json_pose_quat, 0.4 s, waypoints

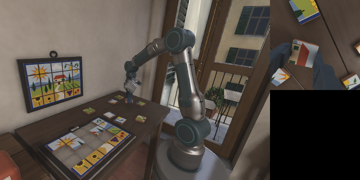R 476 -160 913, -6 5 -100, -66 75 8, 55. Base. Camera 27 609 1332, 44 -83 -35, -86 -50 10
{"arm": {"position": [0.476, -0.160, 0.913], "rotation": [0.021, 0.355, -0.934, -0.035], "gripper": 0.055}, "base": [0.000, 0.000, 0.000]}

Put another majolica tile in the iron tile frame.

{"arm": {"position": [0.478, -0.038, 0.915], "rotation": [0.006, 0.062, -0.997, -0.047], "gripper": 0.049}}
